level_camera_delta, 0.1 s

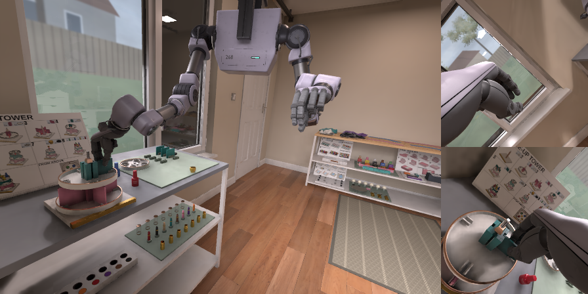R -387 249 668, -5 100 3, -90 -6 42, 3, tips 15 38 124, 21 56 126, 5 54 125, -12 43 56, -28 40 51. L 211 54 530, -26 82 -51, 61 54 57, 15, tips 15 -32 125, 22 -62 125, 5 -62 126, -11 -40 66, -27 -38 59. Base. Camera 390, 2 24 97, 100 -8 0

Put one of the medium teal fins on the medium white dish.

R500500500500500500512t500493500i501507500m500509500r500499503l500499502 L500500500t500500500i501499500m500500500r500499500l500500500 B500500500
